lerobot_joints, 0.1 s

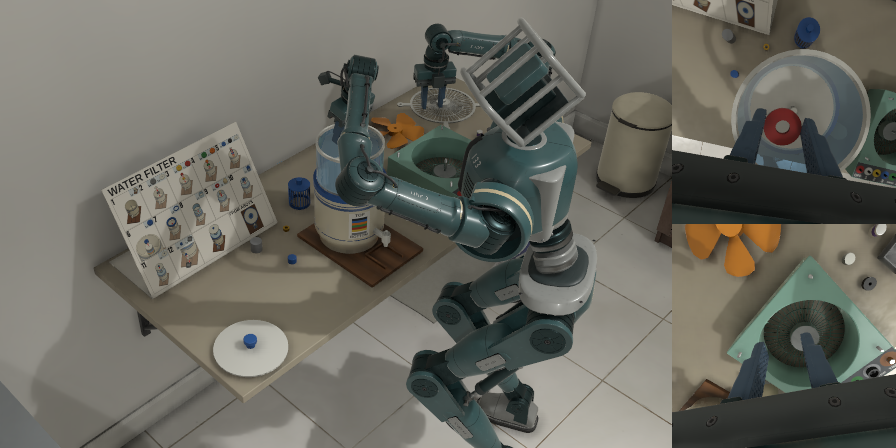R joints 109 87 -92 118 -81 104 -88, 339 -399 927, 1 0 -100, -87 -50 -1, 37. L joints 114 22 -79 91 102 -98 50, 456 34 1069, 24 -10 -97, -38 -92 0, 39. Torso joints 269. Base. Camera -133 1730 2297, 26 -72 -64, -94 -34 0
{"right_j1.pos": 109.1, "right_j2.pos": 87.1, "right_j3.pos": -91.7, "right_j4.pos": 118.5, "right_j5.pos": -80.8, "right_j6.pos": 104.5, "right_j7.pos": -87.5, "right_grip.pos": 33, "left_j1.pos": 114.3, "left_j2.pos": 21.5, "left_j3.pos": -79.4, "left_j4.pos": 91.0, "left_j5.pos": 102.0, "left_j6.pos": -98.4, "left_j7.pos": 50.1, "left_grip.pos": 35, "t1.pos": 269.1, "forward.pos": 0.0, "left.pos": 0.0, "turn_left.pos": 0.0}

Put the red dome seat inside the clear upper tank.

{"right_j1.pos": 109.1, "right_j2.pos": 87.2, "right_j3.pos": -91.7, "right_j4.pos": 118.5, "right_j5.pos": -80.7, "right_j6.pos": 104.5, "right_j7.pos": -87.5, "right_grip.pos": 33, "left_j1.pos": 114.2, "left_j2.pos": 18.2, "left_j3.pos": -79.9, "left_j4.pos": 91.1, "left_j5.pos": 101.4, "left_j6.pos": -97.7, "left_j7.pos": 55.2, "left_grip.pos": 32, "t1.pos": 269.1, "forward.pos": 0.0, "left.pos": 0.2, "turn_left.pos": 0.0}
